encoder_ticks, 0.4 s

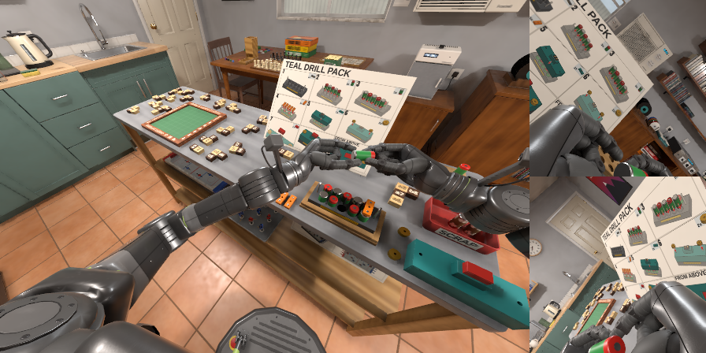R joints 64 62 -62 112 153 -17 14, 488 -95 151, -17 99 0, 99 17 0, 8, tips 17 32 124, 16 63 125, 6 45 63, -10 43 56, -22 41 51. L joints 47 27 -47 126 13 -43 126, 482 -58 152, 17 -99 0, -99 -17 0, 18, tips 15 -24 125, 15 -70 125, 6 -43 74, -10 -40 66, -22 -39 60. Torso joints 212. Base. Head 18 40. Camera 134 25 416, 64 24 -73, 31 -95 -4
2774,2759,1348,3325,3785,1849,2204,8,17,32,124,16,63,125,6,45,63,-10,43,56,-22,41,51,2579,2353,1512,3477,2191,1564,3479,18,15,-24,125,15,-70,125,6,-43,74,-10,-40,66,-22,-39,60,212,0,0,2048,2253,2504

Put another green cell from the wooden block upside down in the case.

2774,2759,1348,3325,3785,1849,2204,0,18,50,118,19,46,120,6,46,63,-10,43,56,-21,41,51,2579,2353,1512,3477,2191,1564,3479,7,15,-31,125,15,-63,125,6,-44,74,-10,-41,66,-21,-39,60,212,0,0,2048,2253,2504
